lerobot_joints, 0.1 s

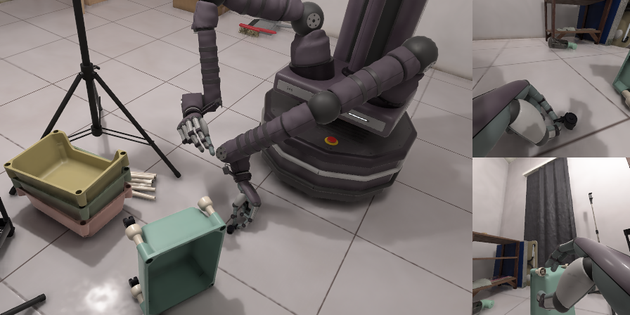R joints 40 58 10 113 -78 -73 28, 616 -187 323, 41 83 -39, 70 -1 71, 46, tips 15 11 140, 24 73 140, 6 73 140, -9 32 70, -22 32 62. L joints -16 114 27 46 70 -83 12, 559 -77 15, 57 3 -82, 5 -100 0, 0, tips 15 -32 139, 15 -51 140, 7 -35 75, -9 -32 66, -22 -32 59. Torso joints 5. Camera 1334 326 1024, -67 -38 -63, -57 82 11
{"right_j1.pos": 39.7, "right_j2.pos": 57.9, "right_j3.pos": 9.7, "right_j4.pos": 113.2, "right_j5.pos": -78.0, "right_j6.pos": -73.4, "right_j7.pos": 28.1, "right_grip.pos": 41, "right_thumb_x.pos": 14.9, "right_thumb_y.pos": 11.2, "right_thumb_z.pos": 139.5, "right_index_x.pos": 24.2, "right_index_y.pos": 72.6, "right_index_z.pos": 140.3, "right_middle_x.pos": 6.4, "right_middle_y.pos": 72.5, "right_middle_z.pos": 140.4, "right_ring_x.pos": -8.9, "right_ring_y.pos": 32.1, "right_ring_z.pos": 69.6, "right_little_x.pos": -22.3, "right_little_y.pos": 31.6, "right_little_z.pos": 62.1, "left_j1.pos": -16.2, "left_j2.pos": 114.2, "left_j3.pos": 27.0, "left_j4.pos": 45.9, "left_j5.pos": 69.6, "left_j6.pos": -82.8, "left_j7.pos": 11.6, "left_grip.pos": 0, "left_thumb_x.pos": 15.1, "left_thumb_y.pos": -32.2, "left_thumb_z.pos": 139.3, "left_index_x.pos": 15.1, "left_index_y.pos": -50.5, "left_index_z.pos": 140.4, "left_middle_x.pos": 6.8, "left_middle_y.pos": -35.1, "left_middle_z.pos": 75.1, "left_ring_x.pos": -8.8, "left_ring_y.pos": -32.4, "left_ring_z.pos": 65.7, "left_little_x.pos": -22.2, "left_little_y.pos": -32.1, "left_little_z.pos": 59.5, "t1.pos": 5.0}

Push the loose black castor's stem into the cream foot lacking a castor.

{"right_j1.pos": 39.7, "right_j2.pos": 57.9, "right_j3.pos": 9.7, "right_j4.pos": 113.2, "right_j5.pos": -78.0, "right_j6.pos": -73.4, "right_j7.pos": 28.1, "right_grip.pos": 40, "right_thumb_x.pos": 14.9, "right_thumb_y.pos": 11.1, "right_thumb_z.pos": 139.6, "right_index_x.pos": 24.2, "right_index_y.pos": 72.6, "right_index_z.pos": 140.7, "right_middle_x.pos": 6.4, "right_middle_y.pos": 72.4, "right_middle_z.pos": 140.2, "right_ring_x.pos": -8.9, "right_ring_y.pos": 32.1, "right_ring_z.pos": 69.7, "right_little_x.pos": -22.5, "right_little_y.pos": 32.0, "right_little_z.pos": 61.9, "left_j1.pos": -16.2, "left_j2.pos": 114.0, "left_j3.pos": 27.0, "left_j4.pos": 46.1, "left_j5.pos": 69.7, "left_j6.pos": -82.9, "left_j7.pos": 11.6, "left_grip.pos": 0, "left_thumb_x.pos": 15.2, "left_thumb_y.pos": -37.4, "left_thumb_z.pos": 137.8, "left_index_x.pos": 15.5, "left_index_y.pos": -45.9, "left_index_z.pos": 138.5, "left_middle_x.pos": 6.8, "left_middle_y.pos": -35.1, "left_middle_z.pos": 71.0, "left_ring_x.pos": -8.8, "left_ring_y.pos": -33.4, "left_ring_z.pos": 63.0, "left_little_x.pos": -22.2, "left_little_y.pos": -33.1, "left_little_z.pos": 57.2, "t1.pos": 5.0}
